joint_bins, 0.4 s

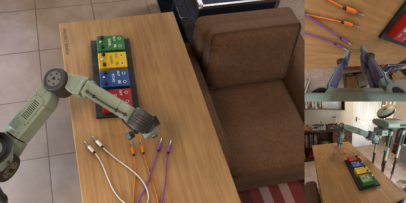R joints -45 115 81 92 -88 -101 -62, 805 32 128, 30 34 -89, -31 92 24, 28. Torso joints 590. Base. Camera 529 -803 1540, 18 56 -81, 97 -22 6

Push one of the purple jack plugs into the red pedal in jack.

145 124 140 108 129 125 72 60 128 128 128 128
